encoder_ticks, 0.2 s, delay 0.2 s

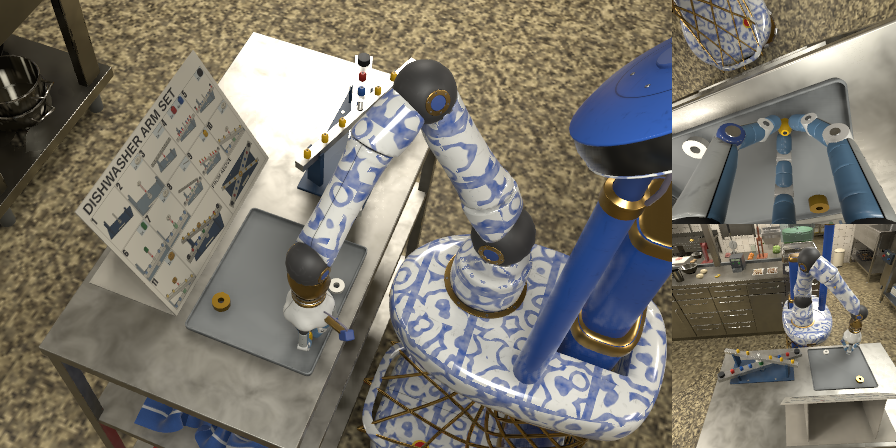R joints 8 28 55 126 -35 42 32, 336 225 21, -1 0 -100, 78 63 0, 12, tips 0 -13 147, 13 8 148, -13 7 147. Torso joints 525. Base. Camera 82 837 1360, 18 -53 -83, -93 -37 3
2143,2371,2678,3486,1651,2529,2411,12,0,-13,147,13,8,148,-13,7,147,525,0,0,2048

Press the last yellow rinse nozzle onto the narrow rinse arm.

2157,2361,2689,3489,1662,2534,2400,0,0,4,138,-9,-5,133,8,-4,133,525,0,0,2048
